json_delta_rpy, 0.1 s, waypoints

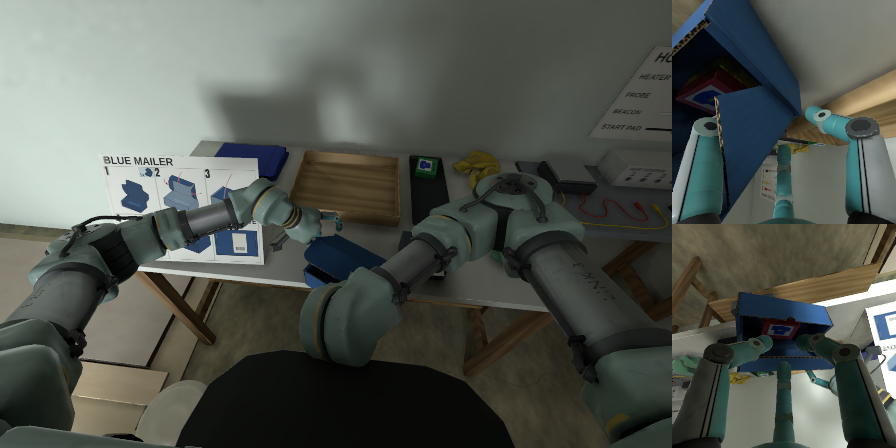R 352 18 181, 52 0 -86, 58 74 35, 32, tips 0 -24 147, 21 12 147, -21 12 147. L 573 84 108, 33 -48 -81, 49 82 -28, 56, tips 0 36 147, 31 -18 146, -31 -18 147. Base. Head 6 48. Camera 105 10 691, 66 7 -75, 11 -99 0

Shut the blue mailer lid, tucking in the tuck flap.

{"right": {"position": {"x": -33.6, "y": -29.3, "z": -39.0}, "rotation": {"roll": 5.8, "pitch": 0.2, "yaw": -9.8}, "index": {"index_x": 0.3, "index_y": -0.4, "index_z": 0.0}, "middle": {"middle_x": -0.3, "middle_y": 0.4, "middle_z": 0.0}}, "left": {"position": {"x": 0.3, "y": -0.2, "z": -0.2}, "rotation": {"roll": 0.0, "pitch": 0.2, "yaw": -0.8}, "thumb": {"thumb_x": 0.0, "thumb_y": 0.7, "thumb_z": 0.1}, "index": {"index_x": 0.4, "index_y": -0.3, "index_z": -0.2}, "middle": {"middle_x": -0.2, "middle_y": 0.0, "middle_z": 0.0}}, "base": {"forward": 0.0, "left": 0.1, "turn_left": 0.0}, "head": {"pan": -0.2, "tilt": 0.0}}
